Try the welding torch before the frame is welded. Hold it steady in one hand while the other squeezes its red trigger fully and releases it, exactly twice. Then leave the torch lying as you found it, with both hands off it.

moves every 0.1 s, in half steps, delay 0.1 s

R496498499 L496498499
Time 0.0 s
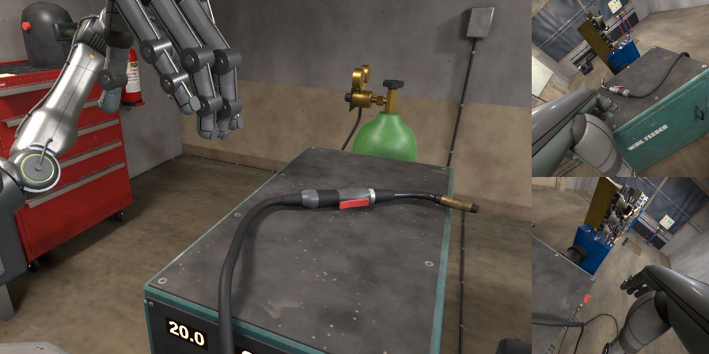C523 R476519339500600500590500456114t518487647i525624648m505625649r485625645l467623622e398528336 L462544469500600500410500544114t518513647i525376648m505376649r485375645l467377622e382519539

Rt508504502i500504499m500501500
Rt544531501i502518492m500511498r500505499l500501500
Rt568567484i504534480m500527495r498514495l497505497
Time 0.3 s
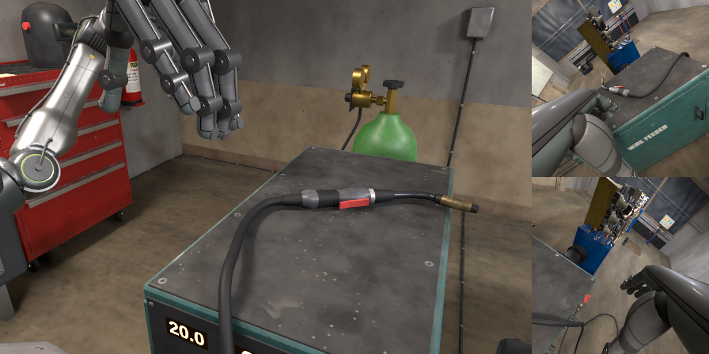C523 R476519339500600500590500456114t524490648i525626648m505626649r485625645l467623622e398528336 L462544469500600500410500544114t518513647i525376648m505376649r485375645l467377622e382519539

Rt558596460i506539472m500540486r496534483l492512492
Rt510600445i505527477m501542476r495538476l488519484 L498498500
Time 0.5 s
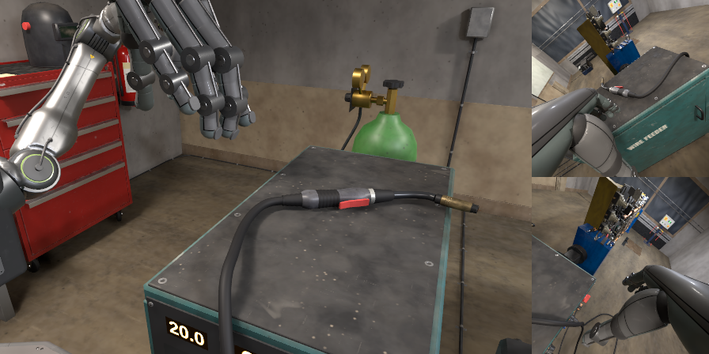C523 R476519339500600500590500456104t564518647i527643640m505638647r485631643l466624622e398528336 L462544469500600500410500544114t518513647i525376648m505376649r485375645l467377622e382519539

Rt477571458m501523484r497522485l489519481
Rt477533480m500511490r498511489l495507493
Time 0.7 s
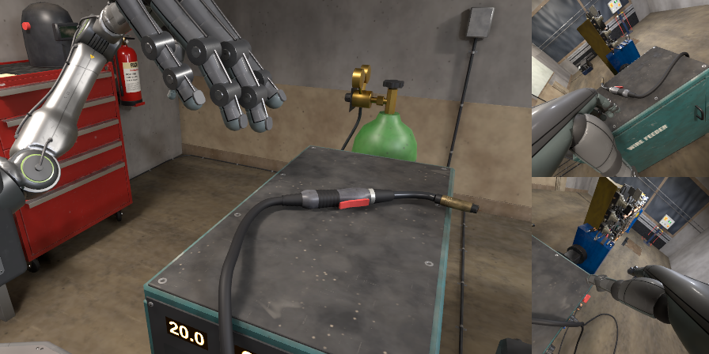C523 R476519339500600500590500456050t588602601i531666621m505674630r481664624l457639611e398528336 L462544469500600500410500544114t518513647i525376648m505376649r485375645l467377622e382519539

Rt489509495i501502497m500502498r499506493l498502497
Rt494497506i501493506m500467521r500491508l500496504
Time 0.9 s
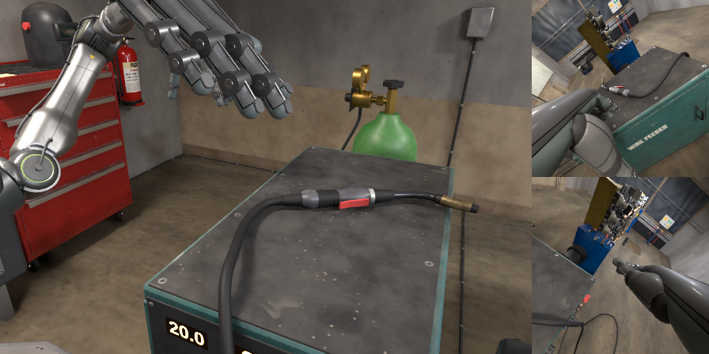C523 R476519339500600500590500456035t572620591i532667620m505678626r480667622l453645604e398528336 L462544469500600500410500544114t518513647i525376648m505376649r485375645l467377622e382519539

Rt491486516i502478517m500400517r504431526l504467519
Rt482479519i503478516m501376467r508382494l514420507
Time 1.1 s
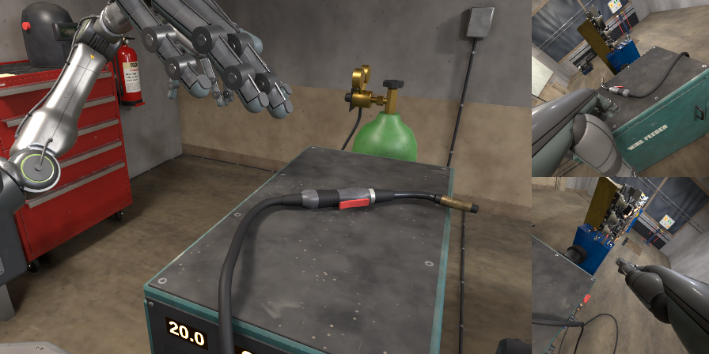C523 R476519339500600500590500456021t567619595i532660627m505656642r480661626l454639610e398528336 L462544469500600500410500544114t518513647i525376648m505376649r485375645l467377622e382519539

Rt476479513i502480512m501414432r508397442l519409465
Rt479486507i501486507r505451429l512443440
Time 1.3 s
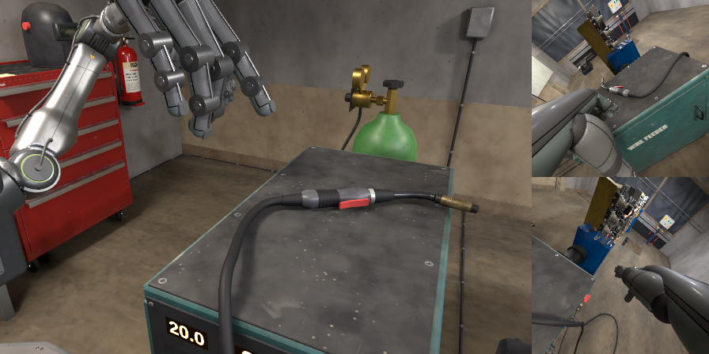C523 R476519339500600500590500456000t559608606i534647637m505575638r483593642l461601626e398528336 L462544469500600500410500544114t518513647i525376648m505376649r485375645l467377622e382519539

Rt489493502i500489505l508485457
Rm500500492r500501488l503501484
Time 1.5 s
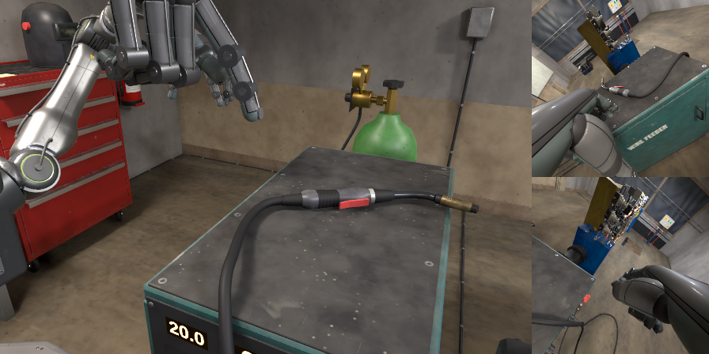C523 R476519339500600500590500456000t540596612i535635643m506546584r488544576l473543574e398528336 L462544469500600500410500544114t518513647i525376648m505376649r485375645l467377622e382519539

Rt500498500m500501494r500501496l501501495
R500510502501490496500m500502495l501501498 L506500501499506496500t500497501i500504501m500504500r500504500l500503501
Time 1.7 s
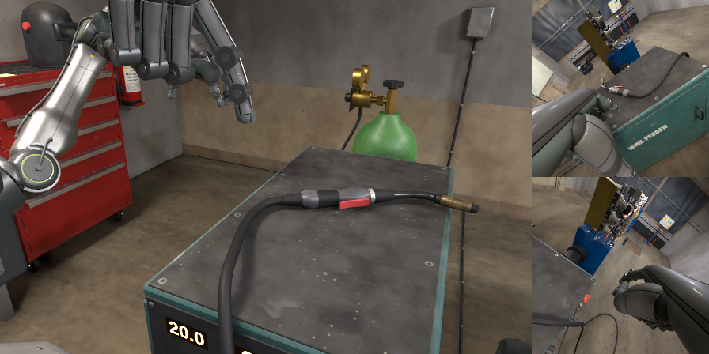C523 R476519339500600500590500456000t539595612i535631645m506546580r488544571l474544567e398528336 L462544469500600500410500544114t518513647i525376648m505376649r485375645l467377622e382519539

R505526507503476491500l500501498 L521506507497514492500t500493501i500507501m500507500r500507500l500505503
R510544511502466489500 L536514510494520489500t500490501i500509500m500510500r500510500l500507504
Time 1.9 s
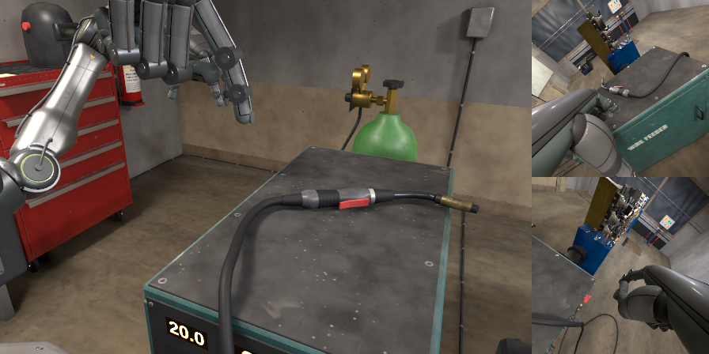C523 R477520339501600500591499458000t539593612i535631645m506548576r488545570l474544566e400532333 L462544470501600500411501546114t518511647i525379649m505378649r485377645l467379623e385522541

R510550515502462488500 L546518509492524487500t500489500i500509500m500510500r500510500
R509548517502462488500 L548518509494524487500t500490500i500509500m500511500r500510500l500506503
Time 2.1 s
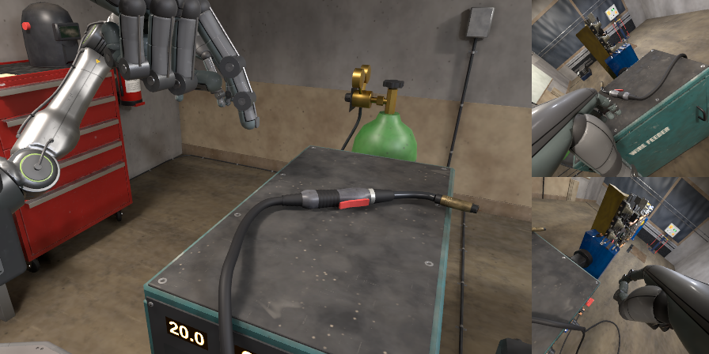C523 R478524340505600501595496469000t539593612i535631645m506548576r488545569l474545565e403541329 L466546471505600497415505552101t518503648i525386649m505385649r485384645l467383626e391530545

R504544515502462488500 L548516507494526485500t500490500i500510500m500511500r500510500l500506502
R506542513504462489500 L551516502496526485500t500490500i500511500m500511500r500511500l500507503
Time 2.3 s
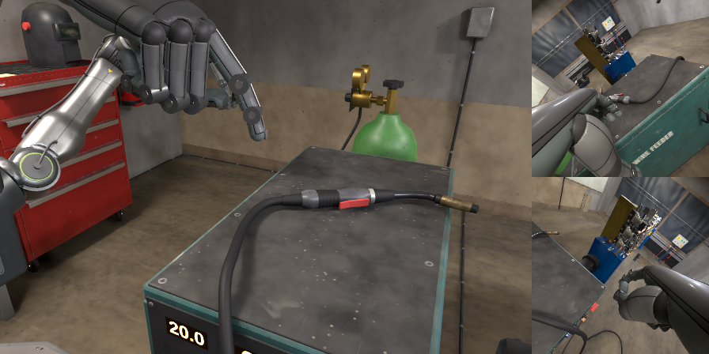C523 R479528342509600502598492480000t539593612i535631645m506548576r488545569l474545565e406548326 L471547471508599494419510558088t518497648i525391649m505392649r485391645l467387628e399538547

R508544515504460489500 L558520497496526485500t500489500i500511500m500510500r500511500l500509502e572574505
R511546517504460489500 L564522496497526484500t500490500i500510500m500510500r500511500l500510501e566566496
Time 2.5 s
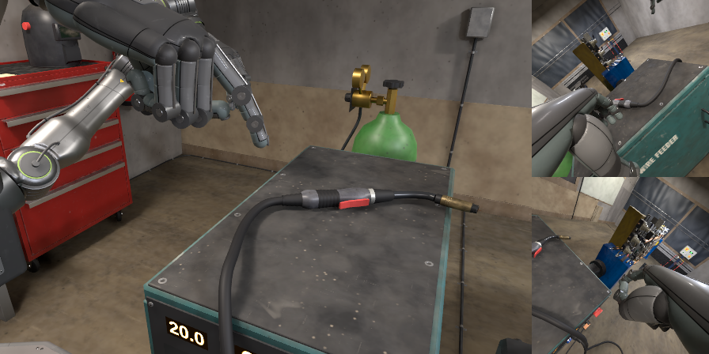C523 R480531343511599503599489488000t539593612i535631645m506548576r488545569l474545565e406551324 L475548471512599492423514563077t518492648i525397649m505397649r485396645l467391629e404544548

R509544517504460487500 L562520492499524484500t500491500i500505500m500505500r500505500l500510500
R511544517504460487500 L565518488499524482500t500498500i500505500m500505500r500505500l500504500
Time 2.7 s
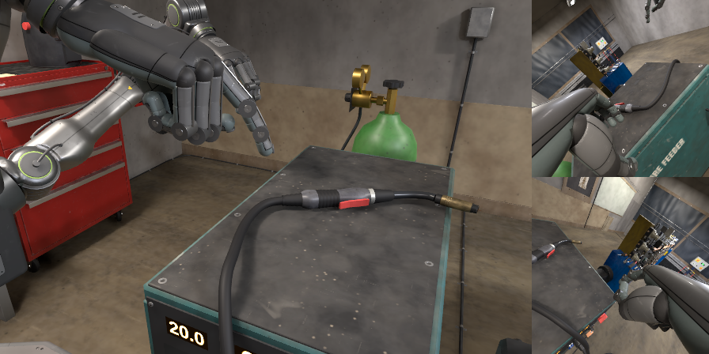C523 R482536345515599506599485503000t539593612i535631645m506548576r488545569l474545565e408560320 L482551471516598490431519570061t518484648i525405649m505405649r485405645l467400630e413553547

R513546518504460487500 L572520482501524484500t500498500i500504500m500504500l500504500
R513548518504458487500 L579518477503524483500t500500499i500501500m500501500r500503500l500503500
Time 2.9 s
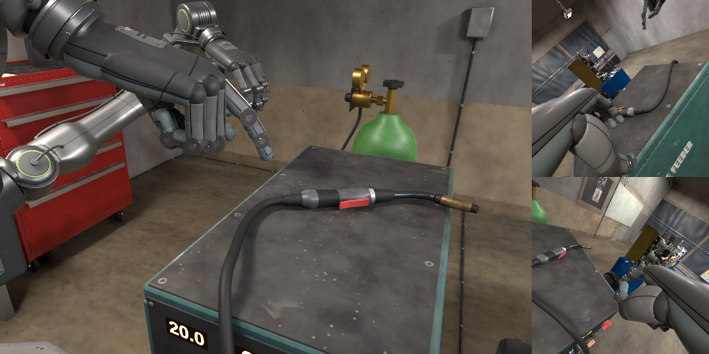C523 R483539346517598508598482512000t539593612i535631645m506548576r488545569l474545565e408563319 L487552470520597488436522573058t518482648i525406649m505406649r485406645l467403630e418557546

R513548520504456485500 L586516470503524483500t500490498i500505499m500502499l500503500
R516554524504452485500 L597518462507526483500t500499500i500501500m500501500
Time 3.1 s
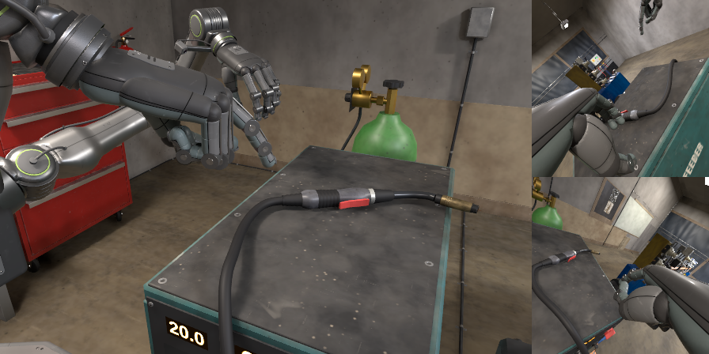C523 R485545349521597511593477527000t539593612i535631645m506548576r488545569l474545565e409571316 L496554468525596487444525579055t518481648i525409649m505408649r485408645l467406630e433569538

R518558525505446483500 L606520455509526482500t500497500i500503500m500502500
R519560529505444483500 L611522448513526482500t500503501i500498501m500500501
